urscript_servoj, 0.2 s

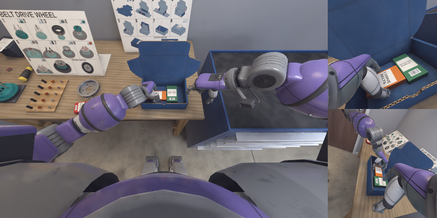R joints 49 73 -58 135 70 -47 -4, 314 -143 142, 3 5 -100, 47 88 6, 49, tips 15 3 124, 15 91 125, 6 43 74, -10 40 66. L joints 30 35 -55 117 6 -66 68, 392 46 22, 4 -25 -97, -100 1 -5, 32, tips 16 -16 124, 15 -80 125, 6 -45 63, -10 -43 56. Torso joints 525. Base. Head 0 66. Camera 81 0 537, 41 0 -91, 0 -100 0
servoj([0.8537, 1.2693, -1.0068, 2.3585, 1.2256, -0.8191, -0.0759]) # right
rq_move(124) # right
set_thumb([0.015, 0.003, 0.124]) # right
set_index([0.015, 0.091, 0.125]) # right
set_middle([0.006, 0.043, 0.074]) # right
set_ring([-0.010, 0.040, 0.066]) # right
servoj([0.5244, 0.6122, -0.9633, 2.0476, 0.1109, -1.1605, 1.1944]) # left
rq_move(170) # left
set_thumb([0.016, -0.016, 0.124]) # left
set_index([0.015, -0.080, 0.125]) # left
set_middle([0.006, -0.045, 0.063]) # left
set_ring([-0.010, -0.043, 0.056]) # left
set_torso([0.525])
set_base([0.000, 0.000, 0.0000])
set_head([-0.0013, 1.1487])

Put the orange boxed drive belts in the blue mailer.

rq_move(123) # right
servoj([0.5229, 0.6086, -0.9649, 2.0396, 0.1045, -1.1559, 1.1936]) # left
rq_move(168) # left
set_thumb([0.016, -0.014, 0.124]) # left
set_index([0.015, -0.081, 0.125]) # left
set_middle([0.006, -0.045, 0.062]) # left
